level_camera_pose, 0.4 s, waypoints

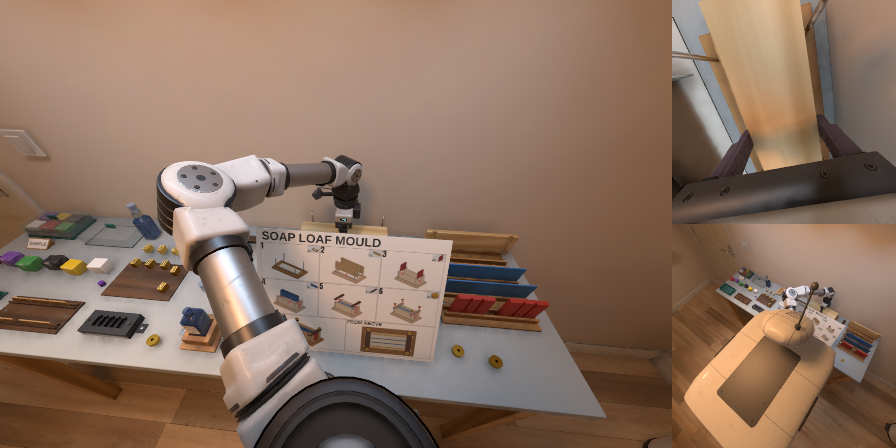R 26 533 528, 0 100 -1, 10 1 100, 85. Base. Camera 1484, 0 68 73, 100 0 0
R506633382500600499510501600085 B500500500

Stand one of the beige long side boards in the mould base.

R512613381500600499510501600075
